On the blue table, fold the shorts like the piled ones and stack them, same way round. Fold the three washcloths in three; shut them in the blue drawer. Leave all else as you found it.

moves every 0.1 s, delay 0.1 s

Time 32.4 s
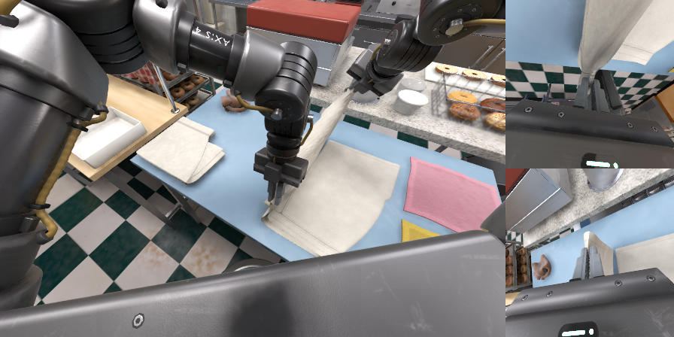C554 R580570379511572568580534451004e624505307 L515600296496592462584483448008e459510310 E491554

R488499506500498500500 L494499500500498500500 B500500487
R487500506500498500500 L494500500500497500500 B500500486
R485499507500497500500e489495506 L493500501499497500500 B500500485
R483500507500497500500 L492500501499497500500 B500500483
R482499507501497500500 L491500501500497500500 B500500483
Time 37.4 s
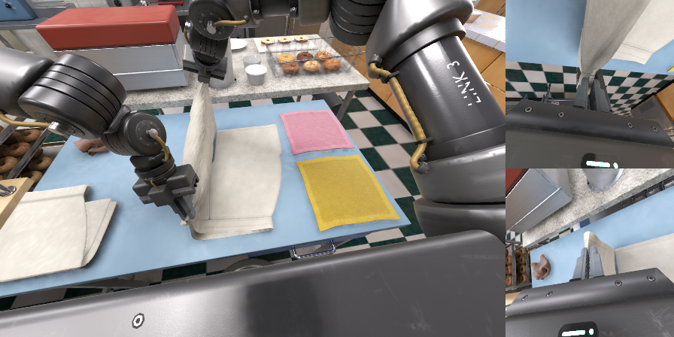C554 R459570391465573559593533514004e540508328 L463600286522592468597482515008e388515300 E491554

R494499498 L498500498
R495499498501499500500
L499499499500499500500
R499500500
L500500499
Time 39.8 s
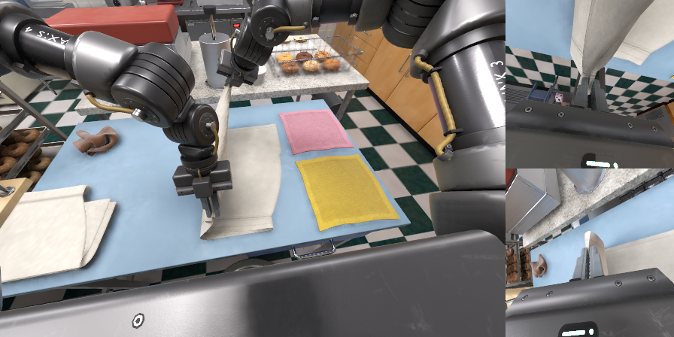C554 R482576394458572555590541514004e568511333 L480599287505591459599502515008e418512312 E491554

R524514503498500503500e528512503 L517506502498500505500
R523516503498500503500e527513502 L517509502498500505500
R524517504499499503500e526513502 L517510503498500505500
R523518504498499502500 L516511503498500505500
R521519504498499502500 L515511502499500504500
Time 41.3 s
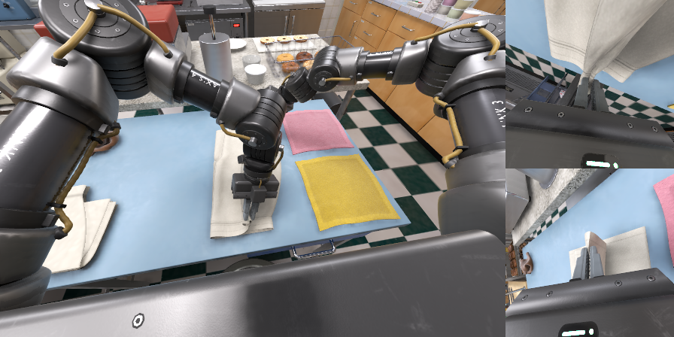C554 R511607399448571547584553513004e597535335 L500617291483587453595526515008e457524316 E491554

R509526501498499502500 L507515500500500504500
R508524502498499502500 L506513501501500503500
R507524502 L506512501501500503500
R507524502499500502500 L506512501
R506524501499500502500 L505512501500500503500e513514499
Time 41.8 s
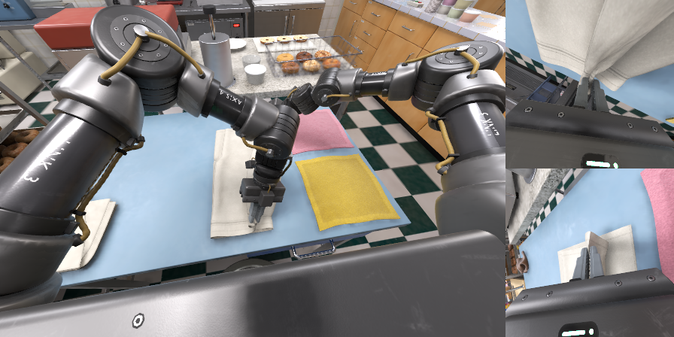C554 R516620400445571543582556513004e599544335 L503625292478585453594532515008e465529315 E491554

R506522501499499502500 L505511501e510517500
R504515501499499501500 L503507501500500502500e506514501
Le502507501
L500500499
hold
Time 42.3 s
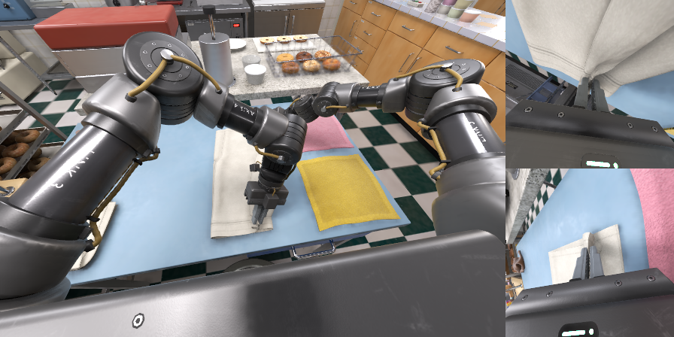C554 R517627400443571542581558513004e600549335 L505628292476585453593535514008e468534315 E491554

hold
hold
hold
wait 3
R500500500500500500510 L501500500501500499509
R501499501 L501499500501500498510
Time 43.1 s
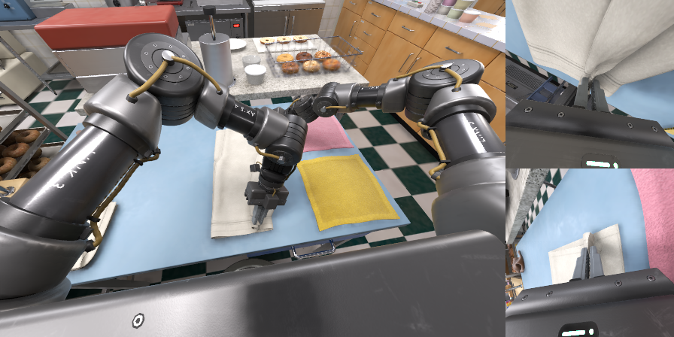C554 R517627400443571542581558513004e600549335 L505628292476585453593534514008e468534315 E491554

L502499500501500498507
R502498501500500499508 L502499501500500498510
R502498500 L503499501
R503498500 L503499501501500498510
R506498500 L506499500501500496500
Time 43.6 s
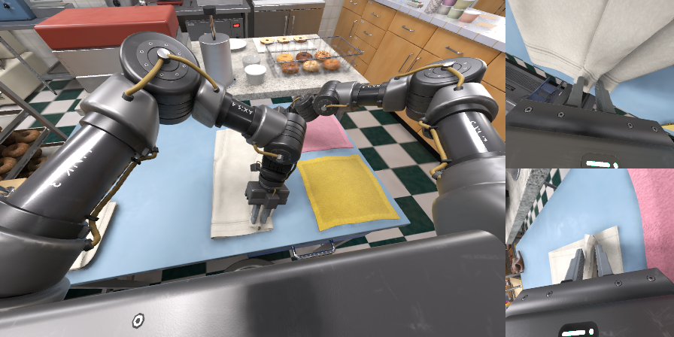C554 R518626400444571542581557513022e600548335 L506627292479586454594531515025e467534315 E491554

R509498501500500499505 L509499501502500494500
R514497502500500498500 L513499502502500493500
R517497503500500498503 L516499502502500492505
R518495503 L516499502502501492500
R517495502500500498503 L514498502502501492503
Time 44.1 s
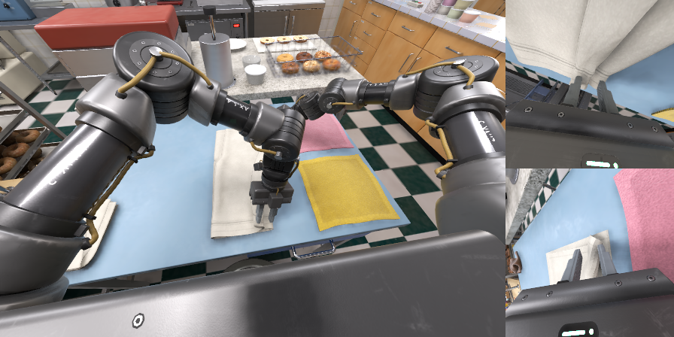C554 R526624402445572542582555513033e604546333 L513627293489590457597518515033e464534316 E491554

R516493502499500496500 L510496502504500493500
R515490501499499494503 L507493501505500494504
R513486500498498493500 L506489501506500495500
R513483499498498492504 L505486501506501495503
R513482498498498492500 L504483501506501495500
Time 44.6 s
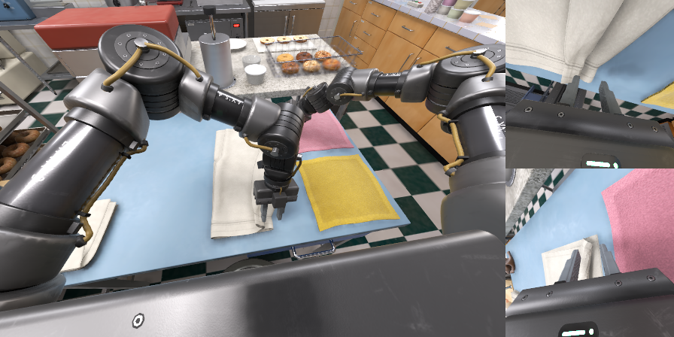C554 R532619402451578539587548513040e605540332 L516623294497593465598509515040e461531317 E491554

R512481497498498492500e496476498 L501481502506501495500
R510481495498496492500e496475497 L498481501506503495500
R509480493498493492504e495475497 L495480501506505495504
R509480489498491491500 L490479501506507495500
R509479485498491491500 L486478502506508495500
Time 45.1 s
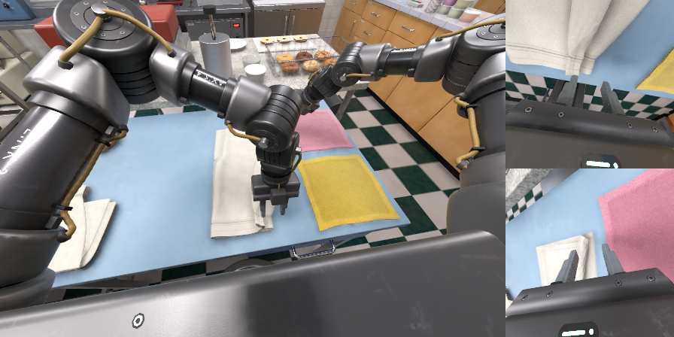C554 R538610399459585533591536520044e604528331 L515613294503597474600499510044e455522316 E491554

R509477482498491491500e500479494 L482477502506508495500
R508477480498491491504 L480476502506507495504
R508477480498491491500e502482493 L478475502506507495500
R508477479498491491500e501483493 L478475501506508495500
R509477480498491491500e500482493 L478475502506508495500
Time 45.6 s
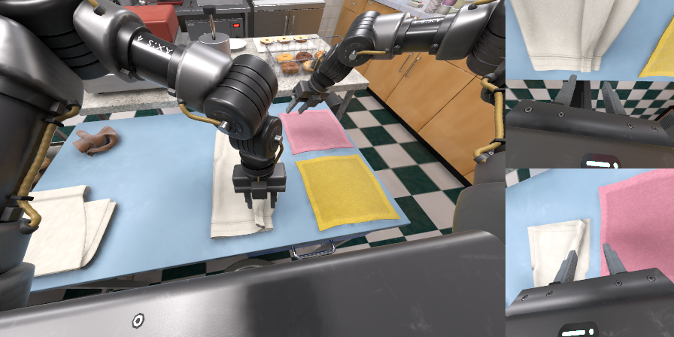C554 R542598389469592525591522534048e605518327 L504601295510598485599489495048e441511314 E491554

R509479481498491492500 L480477501506507496500
R505485488498494494500 L487485501504504497500
R502494495499498497503 L495494500502502499503
hold
R501501501
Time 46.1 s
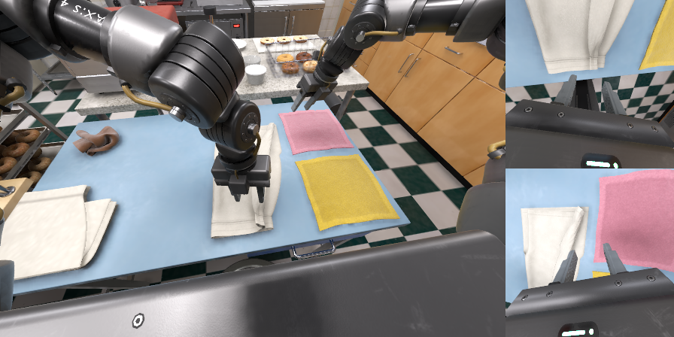C554 R544593385474594521590516540051e604513325 L500596296513599489598486489049e433506311 E491554

hold
hold
hold
hold
hold
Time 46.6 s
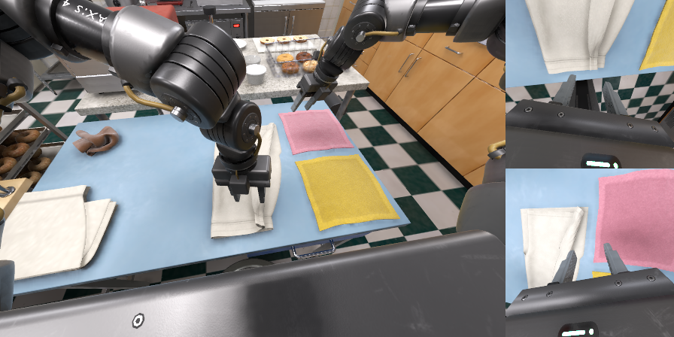C554 R544593385474594521590516539051e604513325 L500596296512599489598487489051e433506311 E491554

L500500500
R499501500500501500503 L499500500499499500503
R491503498499506499500 L497503502498494500500
R483507496498512499507 L495506505497488500507
R476509495497517498500 L493508506496484500500e489508503
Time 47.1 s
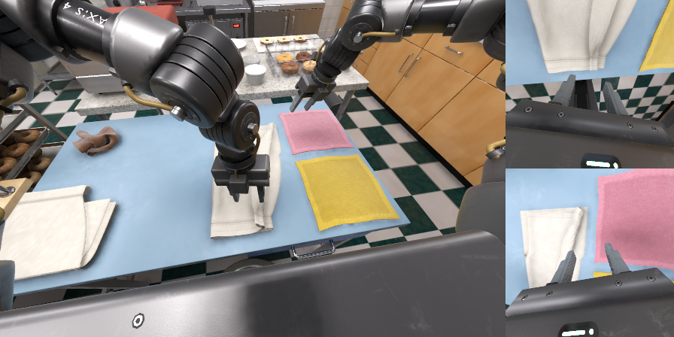C554 R541594384476595522593516533058e601513327 L499597297513598488599487496058e431508312 E491554

R475510495497518498504 L492508507496483500504
R475509495497518498500 L492507506496483500500
R475509495497518498504 L492507506496483501504
R475509495497518498500 L492507506496484501500
R474509495497518498504 L492508507496484501504
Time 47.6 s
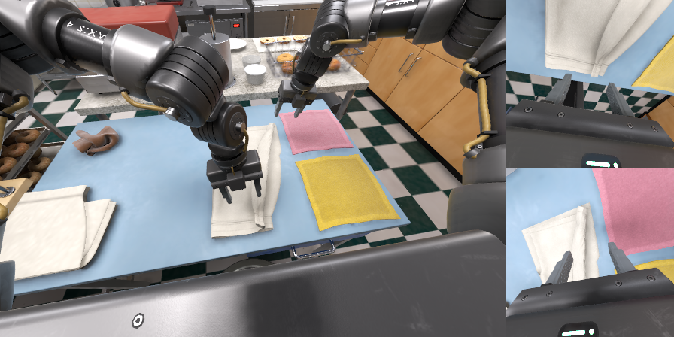C554 R529599382486596523599514502066e587514332 L496600300516598485596488525066e425513313 E491554

R474509495497518498500 L492508507496484500500
R475509495497517498504 L492508506497483500504
R476509495497517498500 L492508506497483500500
R476509494497518498504 L492508505496483501504
R477510495497518498500 L493507506496484501500
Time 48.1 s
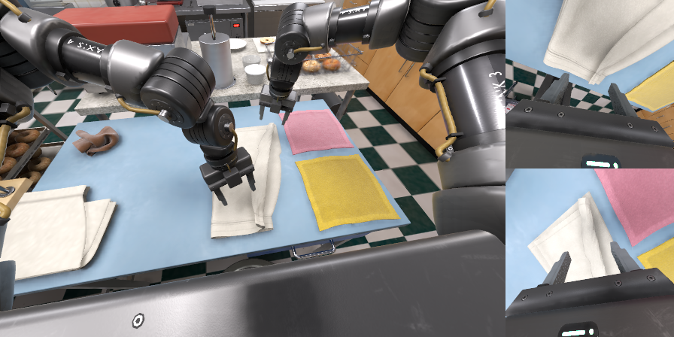C554 R516604379497598520595509469078e571517336 L491605303520597484584492554078e419518314 E491554

R477509495497518498504 L494508506496484501504
R479510495497517498500 L494508506496484500500
R480509495497517498504 L495509506496484500504e489509500
R483510496497517498500e467507499 L495509506496484500500
R484510496497518498504e467505497 L496509506496483501504
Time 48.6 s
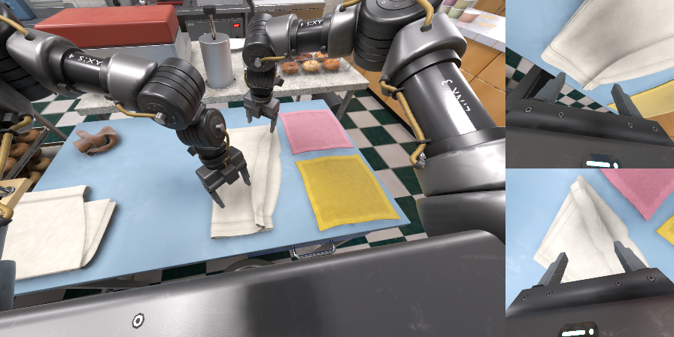C554 R508608377504599515583505445086e554522337 L489608306524596483568496573086e413523315 E491554

R486510496497518498500e469506497 L497509506496483500500
R488510496497518498503e471508497 L498510506497484500503
R490511497498518498500e476509497 L499511506497485499500
R491512496500518498504 L500511506498486497504
R491513496501518499500 L501513507499486496500
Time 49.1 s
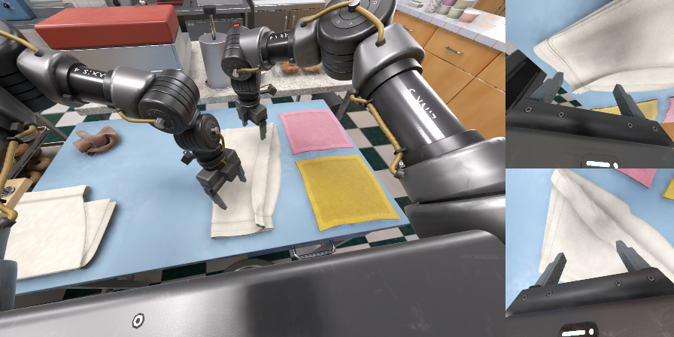C554 R502614375511599509563500422097e541526335 L488614309529594485546500589097e409529315 E491554

R491514495501518499503e481509497 L501514507499486496503
R492514496500518498500 L502515507499486496500
R493513495500518498503 L503515507499486495503
R493514495501519498500 L503515507499486495500
R494514496501518499504 L504515506499487496504
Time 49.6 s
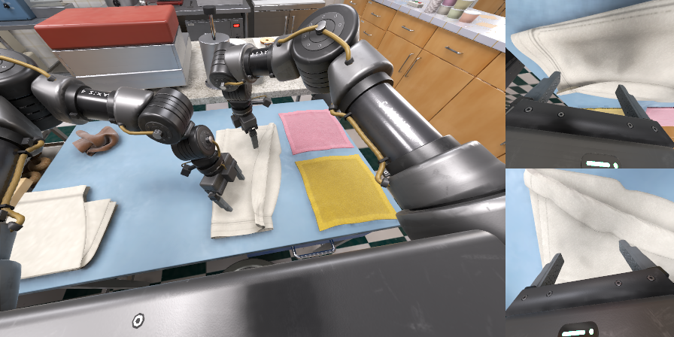C554 R498620373516598506536499407103e532532334 L489621312539592491524499597103e403539315 E491554

R495514496501518498500e485513496 L505514506499487496500
R497513497501518498503e484511495 L505513505499486496503
R497512498501518498500e485512495 L506512504499486496500
R498511498501517499500e487514496 L507510502499487496500
R503510499500512498500e492512498 L509508502500490496500
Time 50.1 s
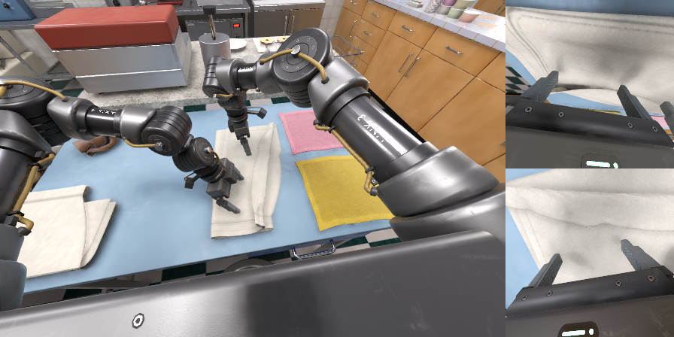C554 R496627372520598501506500400110e525538332 L492627315546589499502500600110e401548314 E491554

R508509501500507498500 L511507502500493497500
R514508502500503497500 L513505502500496497500
R518506503500503498500 L516504502500497497500
R521503503 L518502502
R522501504 L520501503500499498500
